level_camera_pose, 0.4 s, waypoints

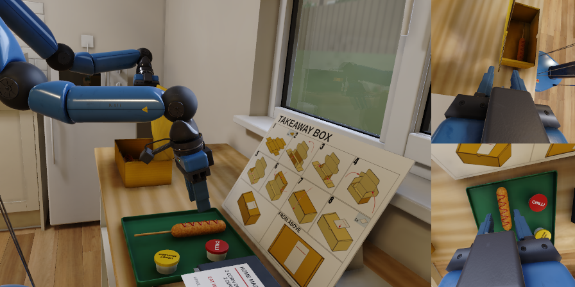R -14 327 717, 23 97 10, 37 1 -93, 46. L -243 220 1327, 23 77 -60, -93 -2 -38, 39. Base. Camera 417, 2 26 97, 100 -7 0
R497582429523597510537501407046 L439555582523577440407498462039 B500500500

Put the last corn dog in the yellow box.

R496598429524597508535499406046
